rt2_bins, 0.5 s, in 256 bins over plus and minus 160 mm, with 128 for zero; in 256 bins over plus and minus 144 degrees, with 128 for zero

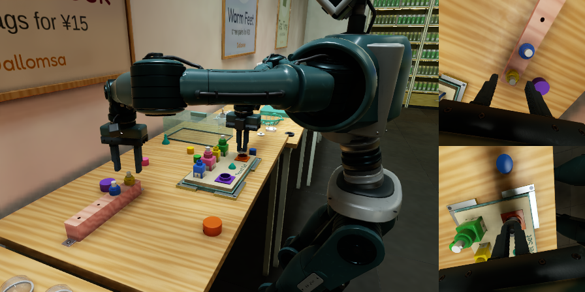R 334 -46 918, 1 0 -100, -99 -11 -1, 10. L 519 307 943, 0 2 -100, 94 34 0, 51. Base. Camera -37 808 1283, 44 -82 -36, -88 -48 1

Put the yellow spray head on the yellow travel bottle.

0 126 128 113 128 128 128 239 129 128 101 128 128 128 202 128 128 128
